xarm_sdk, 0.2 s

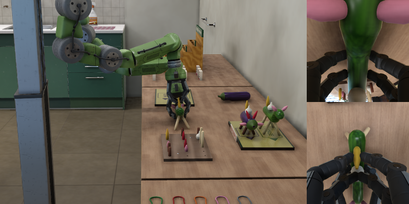R 517 -72 117, 10 -14 -99, -99 11 -11, 6, tips 18 -12 146, 18 10 146, -18 5 145, -18 -5 145. L 534 -23 34, 3 -56 -83, 99 -12 11, 28, tips 19 22 146, 18 -22 146, -18 -22 146, -18 22 146. Base. Camera 142 -1916 646, 14 95 -27, 99 -14 0
right.set_servo_cartesian([516.5, -71.6, 116.6, -173.5, -7.5, -97.3])
right.set_gripper_position(42)
right.move_thumb(18.1, -12.1, 146.1)
right.move_index(18.4, 10.1, 146.2)
right.move_middle(-18.4, 5.0, 145.0)
right.move_ring(-18.4, -5.0, 145.3)
left.set_servo_cartesian([533.6, -22.7, 33.7, 172.2, 33.1, 78.9])
left.set_gripper_position(192)
left.move_thumb(18.7, 22.2, 145.9)
left.move_index(18.4, -22.2, 145.9)
left.move_middle(-18.4, -22.4, 145.7)
left.move_ring(-18.4, 22.0, 146.0)
base.move(0.0, 0.0, 0.0)

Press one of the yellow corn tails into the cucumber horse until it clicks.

right.set_servo_cartesian([514.8, -75.4, 109.0, -173.6, -7.6, -97.3])
right.set_gripper_position(0)
right.move_thumb(18.1, 10.4, 134.2)
right.move_index(18.4, -21.5, 126.5)
right.move_middle(-18.4, -23.7, 126.2)
right.move_ring(-18.4, 23.8, 126.4)
left.set_servo_cartesian([533.5, -22.4, 34.2, 172.2, 33.1, 78.9])
left.set_gripper_position(93)
left.move_thumb(18.7, -0.2, 136.4)
left.move_index(18.4, 9.9, 130.5)
left.move_middle(-18.4, 9.5, 131.2)
left.move_ring(-18.4, -10.5, 130.5)
